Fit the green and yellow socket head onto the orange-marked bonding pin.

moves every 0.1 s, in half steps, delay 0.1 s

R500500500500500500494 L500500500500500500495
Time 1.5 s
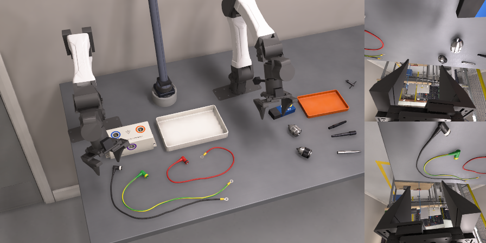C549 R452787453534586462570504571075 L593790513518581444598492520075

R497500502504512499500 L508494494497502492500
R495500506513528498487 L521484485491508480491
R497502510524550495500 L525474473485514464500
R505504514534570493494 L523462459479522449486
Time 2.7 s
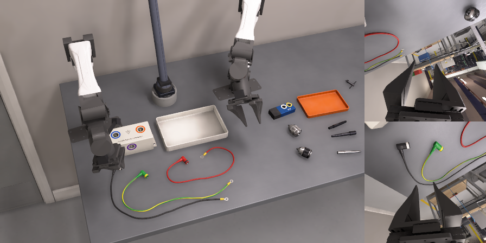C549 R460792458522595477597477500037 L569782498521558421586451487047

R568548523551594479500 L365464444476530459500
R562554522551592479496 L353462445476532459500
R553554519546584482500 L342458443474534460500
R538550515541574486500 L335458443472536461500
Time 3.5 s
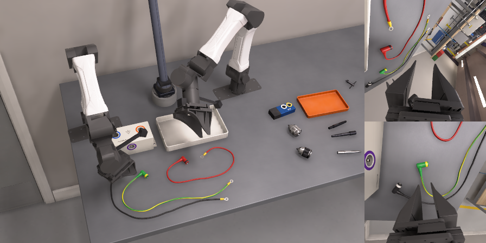C549 R470804463524597497572480434026 L526782486506543410554422467042

L441484483
R502514503 L463484489
hold
L487484492
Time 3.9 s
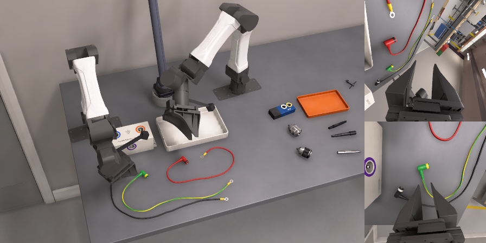C549 R470805463524597499569482430026 L518782485502541409546419465042

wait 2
R503504500507500495500
R504504499507494495500
R512514499508492494500
R520528498508490494500
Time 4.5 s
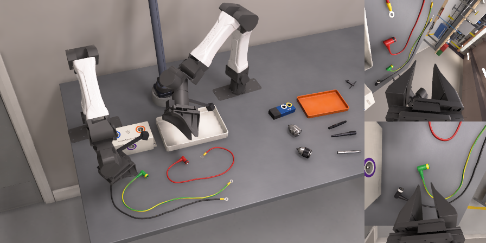C549 R471806464524597500569483430026 L518782485503541409546418465042

R523540501509490496500
R523548505510492497500
R522548507508496497500
R520542511506498498494
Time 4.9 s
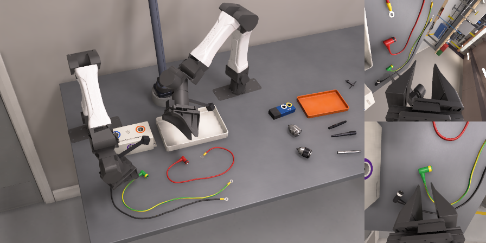C549 R472811464524597507571487431026 L518782485503541409546418465042

R515534514506500498500
R509528516509502499500
hold
R507516510506502498500
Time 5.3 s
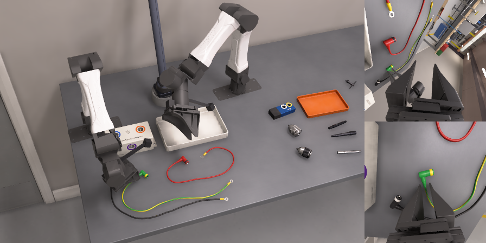C549 R473815465523597508572489431020 L518782485503541409546418465042

R507512510
R507512510505502497480
hold
hold
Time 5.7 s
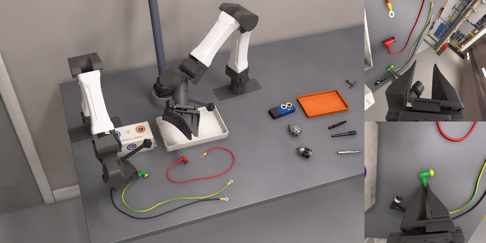C549 R473815465523597509572489431007 L518782485503541409546418465042

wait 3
R504496517509504499500 L483478493489508495500
R502480523514508500500 L475470493485518489500
R505454531521516502500 L458470493483526476500
R509424537528528505500 L437476493481534462500
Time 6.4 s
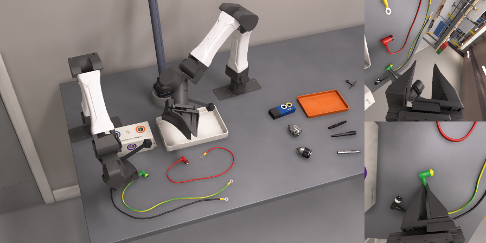C549 R473815466523597510571490430007 L517780484501538408544417466042

R521388534533542506500 L401482494480542451500
R537360525533554506500 L365486493479550446500
R551348520533560506500 L349496487480552448500
R557354521532560504500 L347488478480552458500
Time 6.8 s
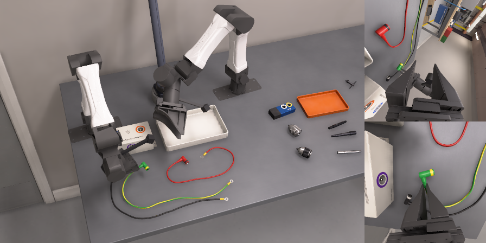C549 R474804468522596517560501420007 L505779484491533406521408466042

R556378517528554502500 L377480465479544471500
R550406509523544498500 L414484455482534478500
R536436502 L449496460488522484500
R523460498 L471504466
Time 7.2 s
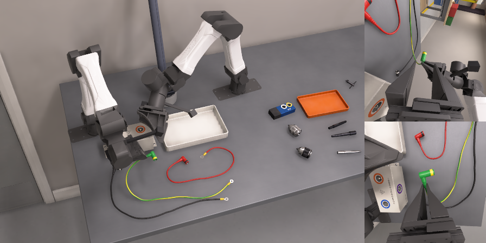C549 R481789468525595521542509410007 L491779481478529407500405470042

L486502473497506495500
R511484502505508497500
R511488502
L490492485
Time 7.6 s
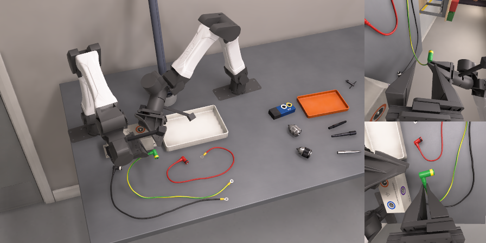C549 R482786468526594522537512408007 L489781479477529407495404471042

hold
hold
L491502487496504498500
L488506486497506495500
L482498478494508495500
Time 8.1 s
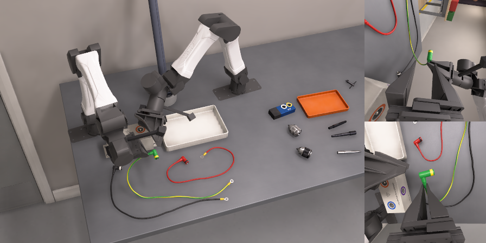C549 R482786468526594522536512408007 L489781479477529407495404471042

L478492469492510496500
L474490457
L473488448
L474488445
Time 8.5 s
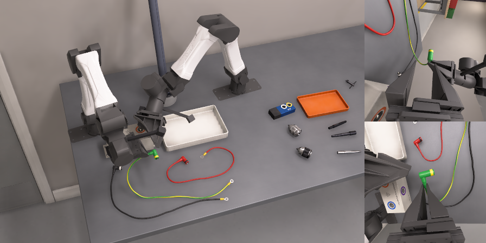C549 R482786468526594522536512408007 L488781477475528407492404473042

L477494450494504502500
L484500460496502501500
L488502469
hold
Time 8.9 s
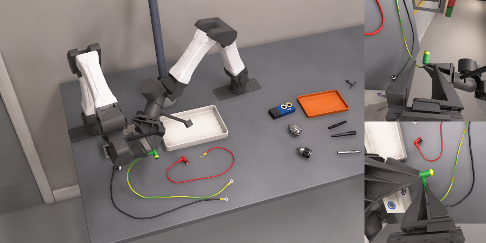C549 R482786468526594522536512408007 L486780471474526407492404475042

L490498483
hold
hold
hold
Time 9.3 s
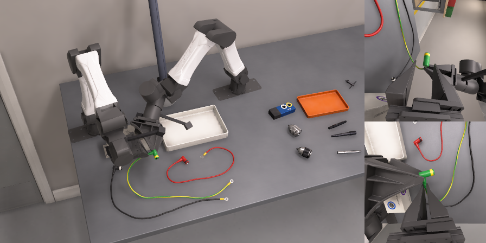C549 R482786468526594522536512408007 L486781470474526407492404475042

L492498486497500502460
L492496486497500502460
L492496486497500502467
hold
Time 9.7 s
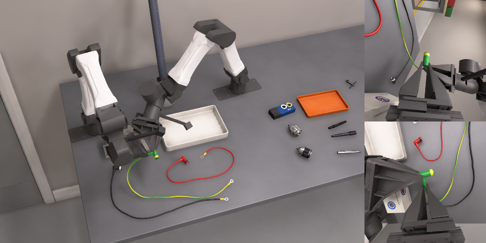C549 R482786468526594522536512408007 L486780470474526407492403475013

hold
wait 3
R511488502502502496517
hold
hold
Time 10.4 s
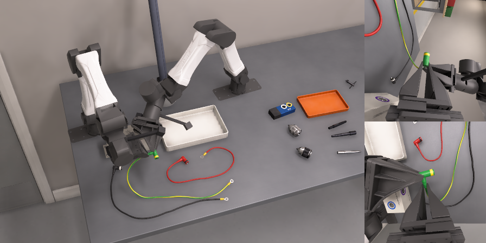C549 R482786468526594522536512408020 L486781470474526407492403475012

hold
R496482501496494501500
R468470500486480508500
R432452484466462514500 L497500492503500505500
R394428457442448519500 L504510502518496512500
